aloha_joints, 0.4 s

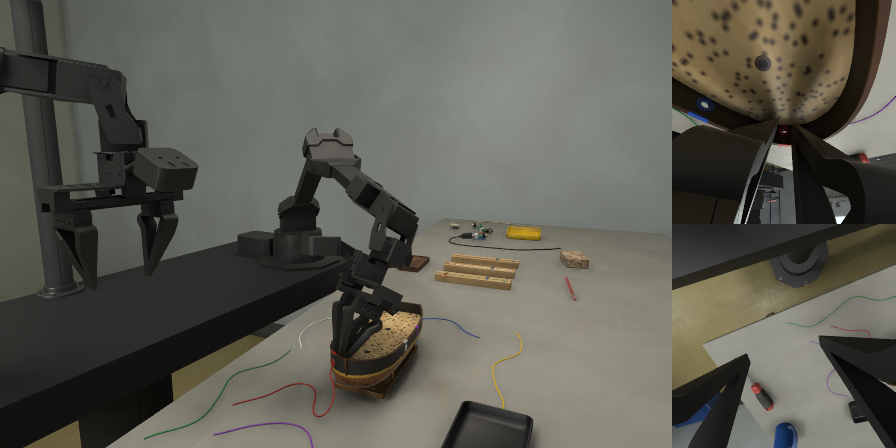R joints 50 7 91 -1 82 50, 312 -173 203, 1 -2 -100, 0 100 -2, 66. L joints 37 51 52 32 70 -103, 474 31 64, -17 -49 -86, 77 -60 19, 13. Camera 798 -468 355, -54 82 -19, 83 55 -1
[0.648, 0.884, 0.908, 0.551, 1.222, -1.794, 0.20, 0.876, 0.121, 1.597, -0.019, 1.437, 0.877, 1.00]

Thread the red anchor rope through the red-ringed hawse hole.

[0.647, 0.884, 0.907, 0.551, 1.230, -1.794, 0.00, 0.876, 0.121, 1.597, -0.019, 1.437, 0.877, 1.00]
